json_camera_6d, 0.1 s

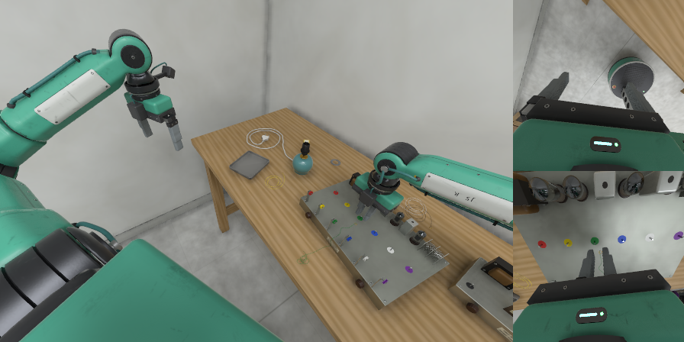R 321 128 627, -1 73 68, 51 59 -62, 16. L -254 -88 563, 0 73 68, 86 35 -38, 110. Base. Camera 605, 0 -73 -69
{"right": {"position": [0.321, 0.128, 0.627], "rotation": [0.860, -0.344, 0.376, 0.510, 0.591, -0.625], "gripper": 0.016}, "left": {"position": [-0.254, -0.088, 0.563], "rotation": [0.518, -0.586, 0.623, 0.855, 0.354, -0.378], "gripper": 0.110}, "base": [0.000, 0.000, 0.000]}

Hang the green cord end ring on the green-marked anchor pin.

{"right": {"position": [0.321, 0.128, 0.627], "rotation": [0.860, -0.344, 0.376, 0.510, 0.591, -0.625], "gripper": 0.016}, "left": {"position": [-0.254, -0.088, 0.563], "rotation": [0.518, -0.585, 0.624, 0.855, 0.354, -0.378], "gripper": 0.110}, "base": [0.000, 0.000, 0.000]}
